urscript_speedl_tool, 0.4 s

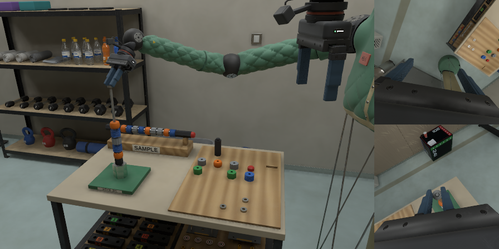R -303 291 1173, -41 70 -58, -82 0 58, 21. L 245 159 590, 0 100 0, -7 0 100, 110. Base. Camera 1503, -1 37 93, 100 2 0

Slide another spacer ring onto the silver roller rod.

speedl(in_tool([-0.016, 0.000, 0.017, 0.00, 0.00, 0.00]), a=5) # right
rq_move(227) # right
speedl(in_tool([0.000, -0.001, 0.001, 0.00, 0.00, 0.00]), a=5) # left
rq_move(0) # left
set_base([0.000, 0.000, 0.000])
